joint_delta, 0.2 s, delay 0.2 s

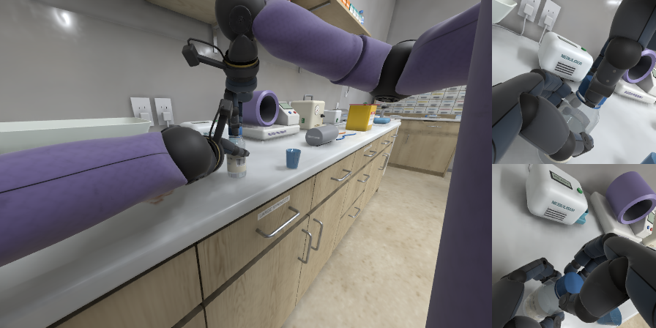R joints 86 52 -67 115 50 -109 91, 542 -310 119, -1 0 -100, 75 -66 -1, 22, tips 14 21 105, 26 59 106, 7 59 106. L joints 70 -18 -81 60 2 -30 136, 538 -311 66, 1 -94 -35, -100 -1 0, 38, tips 17 -15 106, 26 -69 106, 7 -69 106. Torso joints 264. Camera 237 -65 172, 69 -64 -34, -68 -74 0

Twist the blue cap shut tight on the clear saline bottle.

R500498499499498496505507t500495500i500505500m500505500 L497499503502494492503507t500505500i500495500m500495500
